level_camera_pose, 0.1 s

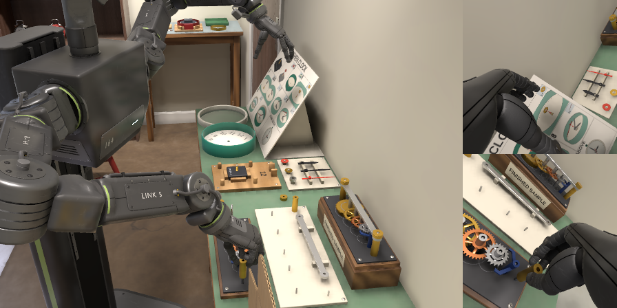R 19 616 680, 0 100 0, 99 0 11, 9, tips 13 28 104, 20 49 105, 5 51 105, -8 34 51, -18 34 46. L 118 381 1277, 0 100 0, -95 0 32, 81, tips 13 10 103, 18 -89 104, 3 -90 105, -11 -90 102, -24 -88 86. Base. Camera 694, 0 48 88, 100 0 0
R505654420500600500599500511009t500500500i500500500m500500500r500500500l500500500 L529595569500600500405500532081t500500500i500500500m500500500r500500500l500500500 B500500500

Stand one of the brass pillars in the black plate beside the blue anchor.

R505656420500600500599500511000t500504499i500499500m500499500r500500501
